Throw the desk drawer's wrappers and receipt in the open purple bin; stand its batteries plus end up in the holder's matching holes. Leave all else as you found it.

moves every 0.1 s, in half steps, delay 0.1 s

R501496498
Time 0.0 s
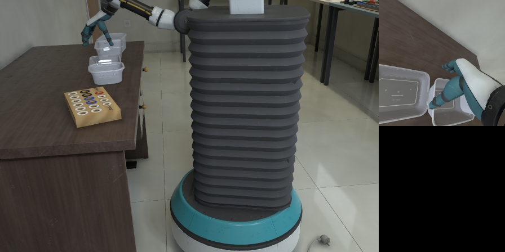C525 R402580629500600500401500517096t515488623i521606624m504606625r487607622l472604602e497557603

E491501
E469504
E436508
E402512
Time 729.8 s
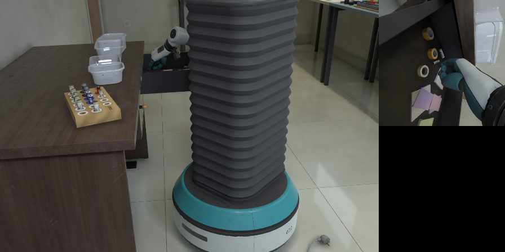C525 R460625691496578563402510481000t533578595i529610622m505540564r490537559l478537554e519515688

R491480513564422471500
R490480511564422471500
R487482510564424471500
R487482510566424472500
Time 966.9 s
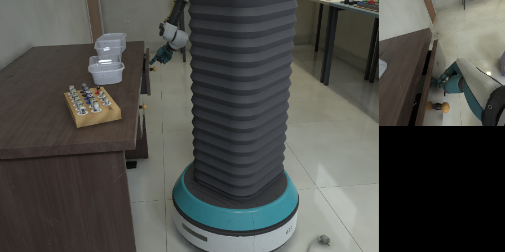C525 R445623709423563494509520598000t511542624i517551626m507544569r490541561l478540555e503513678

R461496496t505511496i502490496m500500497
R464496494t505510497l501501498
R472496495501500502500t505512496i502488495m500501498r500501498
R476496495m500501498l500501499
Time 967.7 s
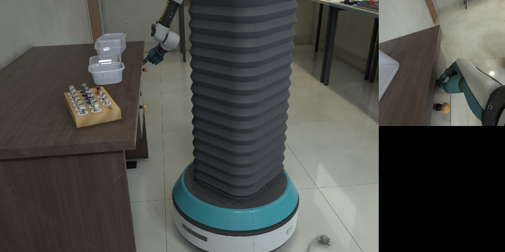C525 R437623709422562494509520598000t511543624i517551625m507545563r490543557l478541551e498515676

Rt504504499i501496499m500500499
Rm500500501r500500501l500500501
Rt503504498i501497499m500499503r500499502l501499502
R494496496t503500499i500501500m500499504
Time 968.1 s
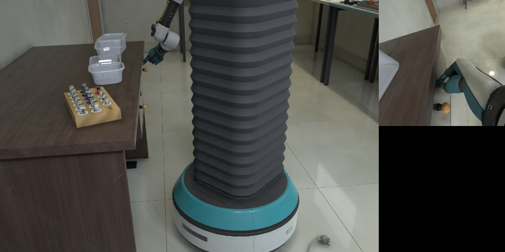C525 R437623709422562494509520598000t511542624i517551625m507545564r490542557l478541552e498515676

R497496497t503483502i499518503m500499505r500499502l500500503
R505496498t503464501i498533502m500500506r500499506l500499503
R515496500t503459500i499539499m500500506r500499506l501498504
R530496498t505463497i499527497m500500502l501498503
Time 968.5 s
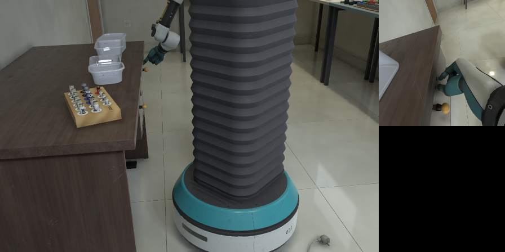C525 R439623709422562494508520598034t511514626i515582628m507544572r490541563l479539556e499515677

R546494499t506475496i500513498m500500503r500500502l500499503
R564488502t502492498r500500502
R579476506t501503501
R588466506t501506502l500501501
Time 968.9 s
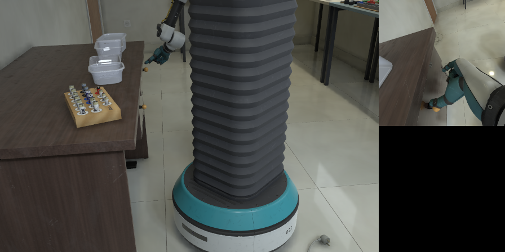C525 R450621710422562494508520598060t516494623i515595626m507544574r490540566l478538559e506512680

R590460506t499505501
R582462502
R571468503
R552474503
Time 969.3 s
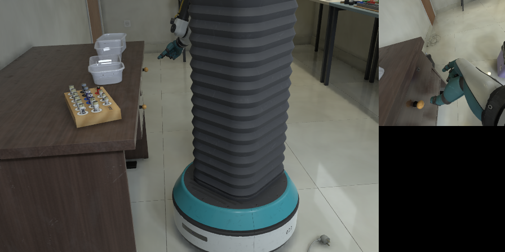C525 R465615711422562494508520598055t516499624i515595626m507544574r490540566l478539560e516504685

R536482501t499500500
R520488500
hold
hold
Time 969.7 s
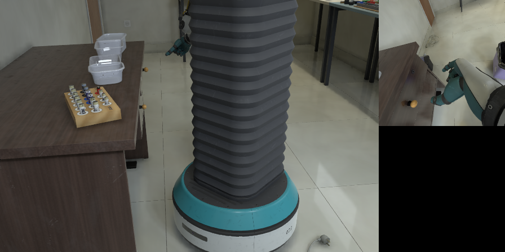C525 R471613711421562494508520598055t515499624i515595626m507544574r490540566l478539560e519501687

hold
hold
hold
hold
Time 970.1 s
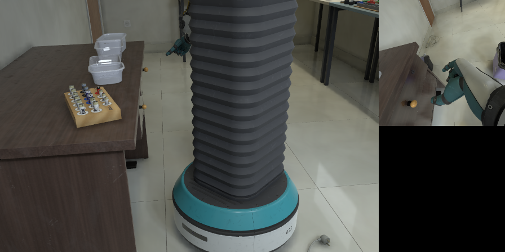C525 R471613711421562494508520598055t515499624i515595626m507544574r490540566l478539560e519501687

hold
hold
hold
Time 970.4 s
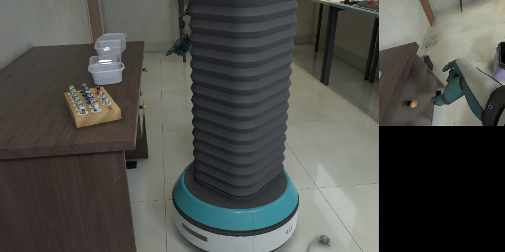C525 R471613711421562494508520598055t515499624i515595626m507544574r490540566l478539560e519501687

hold
hold
hold
hold
hold
hold
R501496497
done
